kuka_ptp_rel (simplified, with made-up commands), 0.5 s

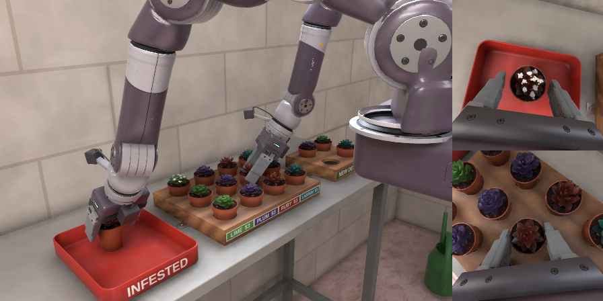R joints -14 49 32 86 129 24 17, 503 -2 914, 35 42 -84, 77 -64 0, 57. L joints 29 53 33 78 130 23 22, 538 381 906, 58 -2 -82, -3 -100 0, 74. Torso joints 844. Camera -124 688 1297, 68 -66 -32, -70 -71 -2

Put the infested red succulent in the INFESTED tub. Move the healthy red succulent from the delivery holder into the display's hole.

R: PTP_REL {A1 0.01, A2 -0.06, A3 -0.20, A4 0.15, A5 -0.30, A6 -0.13, A7 0.31}
R: GRIP(74.7)
L: PTP_REL {A1 -0.01, A2 -0.12, A3 -0.04, A4 0.11, A5 -0.07, A6 -0.03, A7 0.08}
